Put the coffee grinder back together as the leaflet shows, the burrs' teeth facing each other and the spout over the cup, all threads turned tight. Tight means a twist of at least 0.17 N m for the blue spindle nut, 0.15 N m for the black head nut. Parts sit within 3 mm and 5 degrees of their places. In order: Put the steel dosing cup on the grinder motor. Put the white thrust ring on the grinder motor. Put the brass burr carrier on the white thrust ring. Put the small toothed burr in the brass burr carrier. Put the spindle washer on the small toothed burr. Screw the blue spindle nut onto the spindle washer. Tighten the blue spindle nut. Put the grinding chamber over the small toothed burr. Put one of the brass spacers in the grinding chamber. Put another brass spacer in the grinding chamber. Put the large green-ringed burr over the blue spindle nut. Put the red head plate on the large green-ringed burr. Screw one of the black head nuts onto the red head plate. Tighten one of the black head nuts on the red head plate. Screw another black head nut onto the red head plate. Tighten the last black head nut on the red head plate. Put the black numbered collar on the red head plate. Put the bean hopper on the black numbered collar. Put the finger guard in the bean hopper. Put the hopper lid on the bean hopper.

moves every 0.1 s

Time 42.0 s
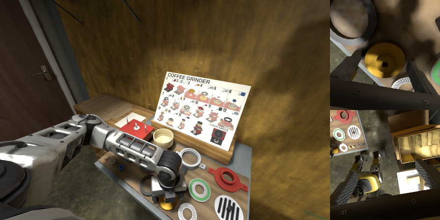C533 R590504247500600500586500449110e599484184 L500633300500600501599500513087e433565322

L500500500500499500460
L500500500500500500460
L500500500500500500460
L500500500500500500490
L500500500500500500490
L500500500500500500490
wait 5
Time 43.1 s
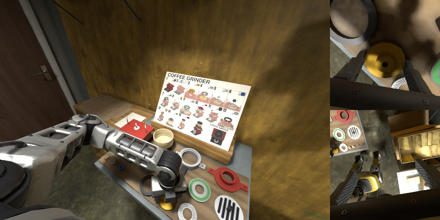C533 R590504247500600500586500449110e599484184 L500633300500600500599500513072e433565322

L498491503
L496482508
L492474517
L487470524
L483467531e475473501
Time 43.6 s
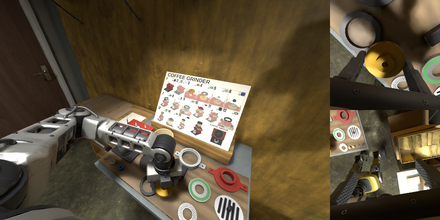C533 R590504247500600500586500449110e599484183 L496622308500600500599500513072e427559322

L480468535e474473498
L480469537e474477495
L480470538500500500500e477478494
L479471538
L479472539
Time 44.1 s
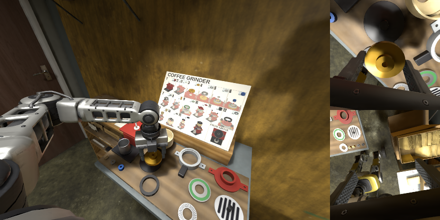C533 R590504247500600500586500449110e599483183 L484606329500600500599500513072e414546320

L478473539
L478474540
L478475540
L478477541
L477479542
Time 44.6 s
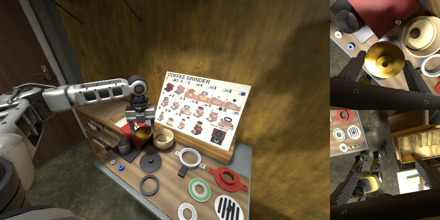C533 R590504247500600500586500449110e599483184 L472593351500600500599500513072e409540317

L476482543
L476488543
L477496542
L481508535
L486518526e507503504
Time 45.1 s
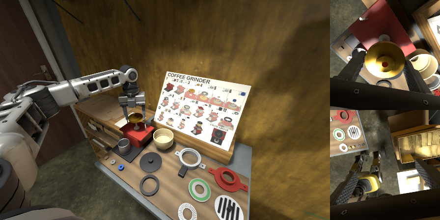C533 R590504247500600500586500449110e599483183 L461591372500600500599500513072e411540319

L493521514e504503502
L498518505e502503501
L500510501
hold
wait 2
L501499499
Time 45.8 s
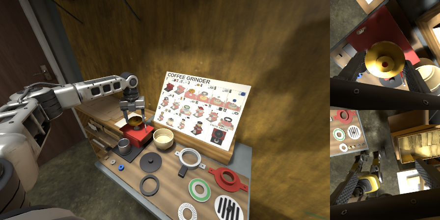C533 R590504247500600500586500449110e599484183 L459598374500600500599500513072e412541319

L500500499
L500502499
L500504500
L500504500
L500504500
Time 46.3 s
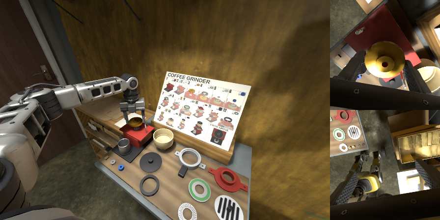C533 R590504247500600500586500449110e599483183 L459600374500600500599500513072e412542319

L500505500
L500505500
L500504499
L500504500
L500504500
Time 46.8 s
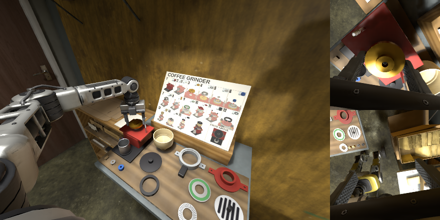C533 R590504247500600500586500449110e599483183 L459603374500600500599500513072e413543319

L500504500
L500502500
L500502500
L500502499
L500503500
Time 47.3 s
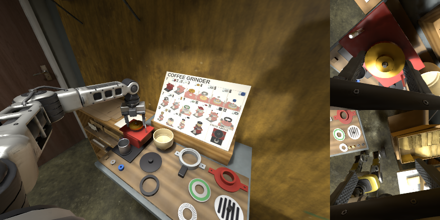C533 R590504247500600500586500449110e599484184 L459605374500600500599500513072e413543319

L500503500
L500504500
L500504500
L500504500
L500504499
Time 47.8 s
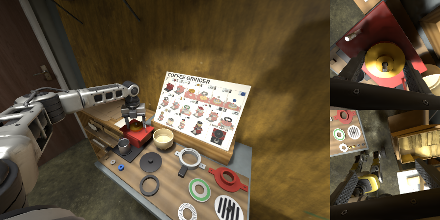C533 R590504247500600500586500449110e599484183 L459608374500600500599500513072e413544319

L500503499
hold
hold
L500499500
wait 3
L500500500500500500511
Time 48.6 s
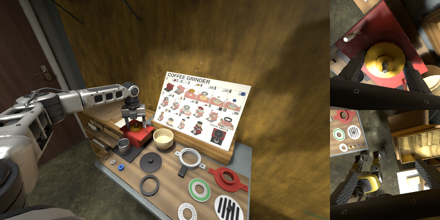C533 R590504247500600500586500449110e599484184 L459608374500600500599500513072e413545319

hold
hold
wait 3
L500490500
L500479499
L502467497
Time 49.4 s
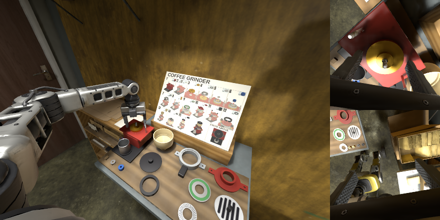C533 R590504247500600500586500449110e599484183 L459604374500600500599500513083e413543319

L505460493
L514464479
L523474465
L528487457
L531498455
